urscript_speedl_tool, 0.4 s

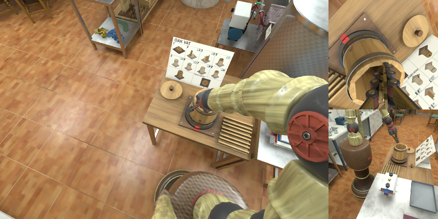R 199 728 398, 8 89 45, -49 -36 80, 0. Base. Camera 1761, 0 90 44, 100 0 0

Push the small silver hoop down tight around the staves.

speedl(in_tool([-0.038, 0.006, 0.004, -0.03, 0.09, 0.01]), a=5)
rq_move(255)
set_base([0.000, 0.000, 0.000])
